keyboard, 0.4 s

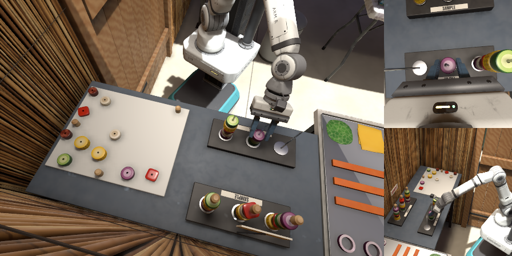R 258 584 274, -13 85 -51, -97 0 24, 40. Camera 665, 6 89 45, 100 -6 0

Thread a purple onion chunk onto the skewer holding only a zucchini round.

> f18 z12
